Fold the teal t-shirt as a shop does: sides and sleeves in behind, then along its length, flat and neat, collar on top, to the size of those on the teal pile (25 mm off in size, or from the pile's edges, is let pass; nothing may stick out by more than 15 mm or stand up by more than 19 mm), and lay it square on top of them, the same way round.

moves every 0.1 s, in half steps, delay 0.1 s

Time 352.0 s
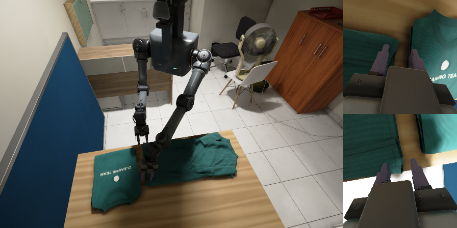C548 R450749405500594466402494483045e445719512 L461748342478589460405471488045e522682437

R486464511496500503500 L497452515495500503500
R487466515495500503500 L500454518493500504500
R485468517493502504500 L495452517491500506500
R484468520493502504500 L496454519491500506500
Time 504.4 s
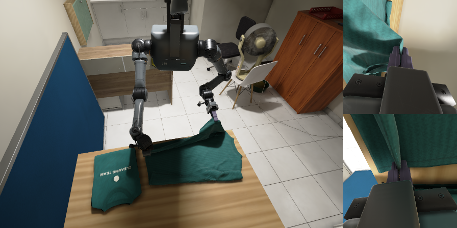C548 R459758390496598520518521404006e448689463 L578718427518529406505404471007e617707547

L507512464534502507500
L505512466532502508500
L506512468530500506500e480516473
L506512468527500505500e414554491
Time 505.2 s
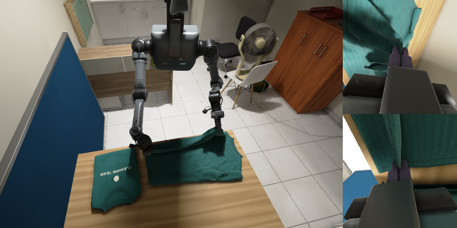C548 R459758390496598520518521404006e448689463 L581724411513570430514428431007e594720531

L501520465534502507500e415504405
L505518466534500505500
L507520466532500506500
L507522466530500506500
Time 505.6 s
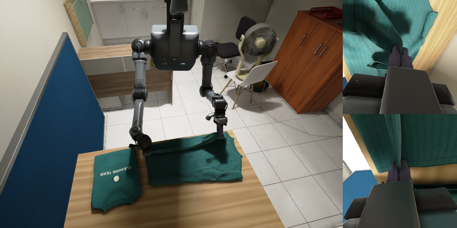C548 R459758390496598520518521404006e448689463 L582728404509586450516449415007e573722512

L504524469530500506500
L506524470530500506500
L506526470527500505500
L506528470527502505500
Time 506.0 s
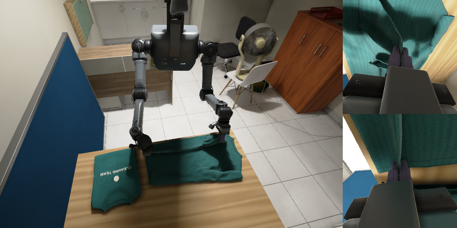C548 R459758390496598520518521404006e448689463 L583734397505596472518471406007e571717495

L507530472530500506500
L505530473528500507500
L505532474523500503500
L505534476521500504500
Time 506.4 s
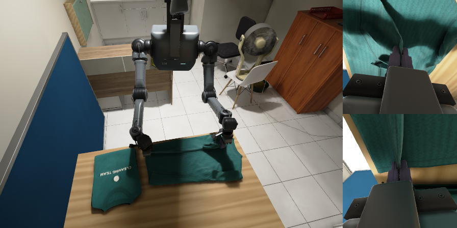C548 R459758390496598520518521404006e448689463 L584740390501600493518493402007e573709481

L506534478519500504500
L504532479517500503500
L503532483515500503500
L503528485513500503500
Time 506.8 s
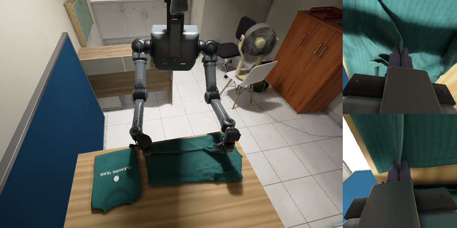C548 R459758390496598520518521404006e448689463 L586748385498600509518509402007e575700470

L502524489511500502500
L500518492506500501500
L501512496504500501500
L502506498
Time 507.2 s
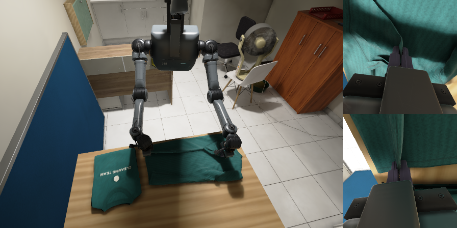C548 R459758390496598520518521404006e448689463 L586753383497598517518518403007e577691463

L500504498502500500500
hold
hold
hold
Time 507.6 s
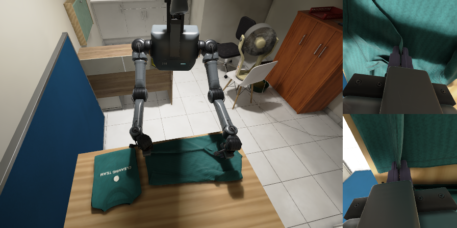C548 R459758390496598520518521404006e448689463 L586754382497598519518519404007e577689461

hold
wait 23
L502504498
R500502500 L501508496498500500500
R500504498 L501510496
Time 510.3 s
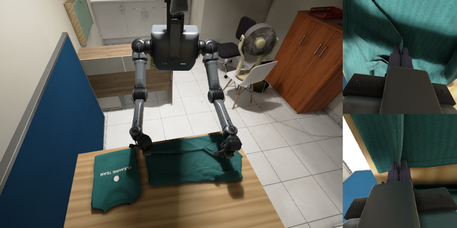C548 R459758390496598520518521404006e448689463 L586755382497598519518519404007e577688461

L501512496
R500502498 L501510496498500498500
R502502498500500500511 L501508496498500498511
R501502496 L501508494498500500500
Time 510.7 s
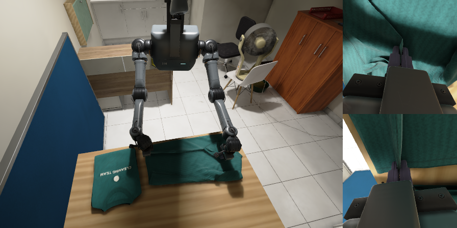C548 R459758389496598520518521404006e447688462 L586757381497598518518518403007e577688460

R502500489500500500529 L503502487496500499529
R505496483 L505498483494500499500
R505496483 L503498483492500500500
R502498489498500500500 L502500489492500500500
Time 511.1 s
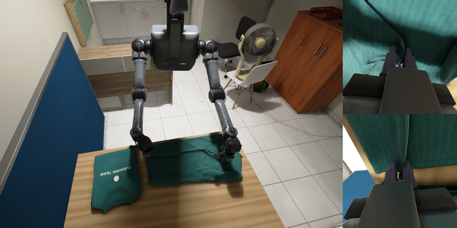C548 R460759387496598521518521404023e447684460 L587758379497599515518515403026e578686459

R501500496496500499500 L499502496494500499500
R500502500 L498502498498500498500
R500500498 L497500495
R501498494498500500500 L498498488498500498500
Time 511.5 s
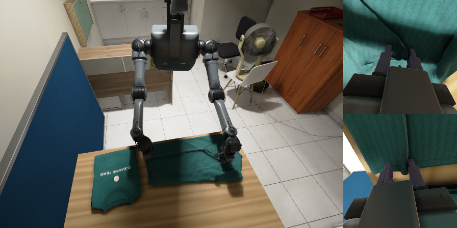C548 R460758386497598519518519404035e447684459 L587758377498599510518511402036e578687460

R502498491496500499500 L495500487496500499500
R503500493496500499500 L489502488496500499500
R500500492494500499500 L485502487496500499500
R502498487494500499500 L483500485494500499500
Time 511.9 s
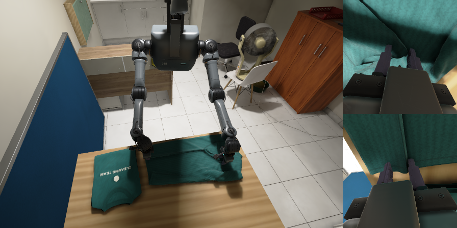C548 R460758385497599517518517403035e447684459 L585758375499600508518508402036e577685458

R502500489494500499500 L481500488494500499500
R504500489494500499500 L476502493494500499500
R502500489496500499500 L473500497
R502498487495500497500 L471502500498500500500
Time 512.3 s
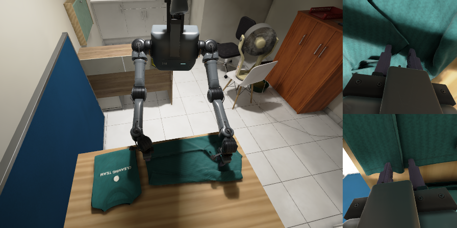C548 R461758382497599512518512402035e447684460 L581758372499600503518503402036e575686459

R503496485493500497500 L469500500496500499500
R503496487492500500500 L468500502
R502498489492500500500 L466502505498500500500
R503496487491500498500 L468500502496500501500
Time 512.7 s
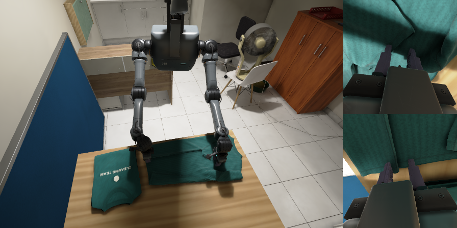C548 R461757379499600507518507402035e447684460 L574758372500600501518501402036e571690461

R503492485489500498500 L465500501496500499500
R503490487489500498500 L465498501496500499500
R504488489491500498500 L467498501496500499500
R505486487491500498500 L474498501496500499500
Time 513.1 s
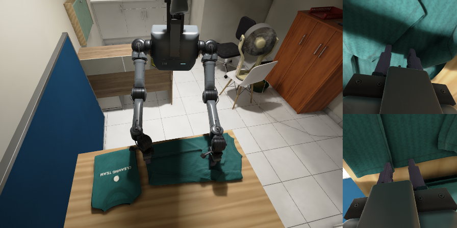C548 R462756376500600499518500402035e446687461 L567758373500600498518498402036e568693464

R505486485489500498500 L481494498494500499500
R505484487489500498500 L493490495491500498500
R505484487489500498500 L501486494487500497503
R507488486489500498500 L504478491485500497500
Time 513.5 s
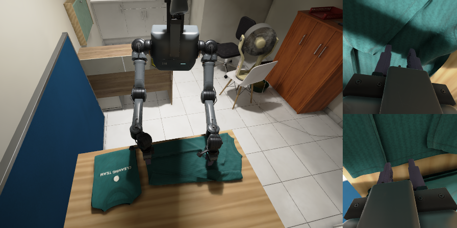C548 R463752373501600492518492402035e446689463 L562757372501600493518493402036e566697467

R507488486489500498500 L503472487485500497500
R505490485491500498500 L505468483485500497500
R505490483491500498500 L506466480485500497500
R507492484489500498500 L506468478485500497500
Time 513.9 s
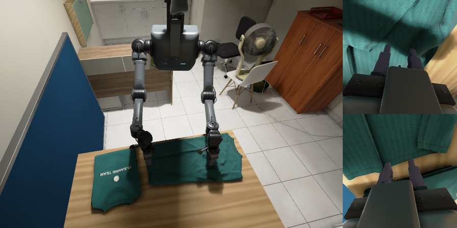C548 R464750370503599484518484403035e445690464 L563751370504598481518481403039e567700470

R509492486489500498500 L506474480485500497500
R509494486491500498500 L513478485485500497500e516508509
R507494486491500498500 L520480486483500497500e521510512
R509494484491500498500 L528482486483500497500
